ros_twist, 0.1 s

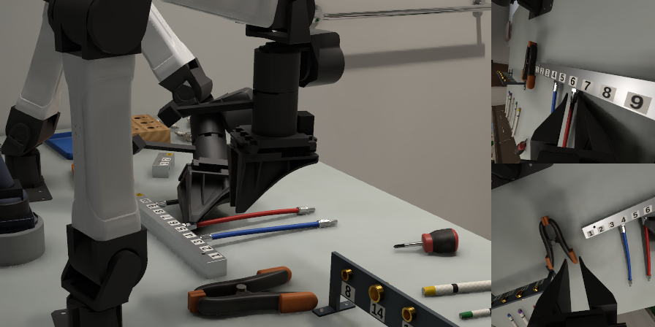R 267 -210 920, -2 0 -100, 8 100 0, 21. L 266 -16 823, -17 -74 -65, -8 67 -74, 19. Camera -97 -1124 1278, 36 88 -30, 93 -37 2

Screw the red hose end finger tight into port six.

right_twist: {linear: {x: 0.000, y: 0.000, z: 0.000}, angular: {x: 0.00, y: 0.00, z: 0.00}}
right_gripper: {position: 0.021}
left_twist: {linear: {x: -0.005, y: 0.004, z: -0.001}, angular: {x: 0.53, y: 0.09, z: 0.03}}
left_gripper: {position: 0.025}
